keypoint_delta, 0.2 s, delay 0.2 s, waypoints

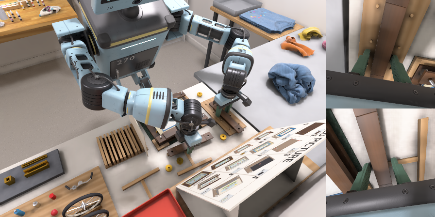R 84 685 400, 0 100 1, 43 1 -90, 46. L 269 688 579, 1 100 1, -87 1 -49, 46. Base. Camera 706, -1 75 66, 100 1 0

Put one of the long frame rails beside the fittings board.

R500468501499500500499500500 L499477499491500510508500495 B500500500
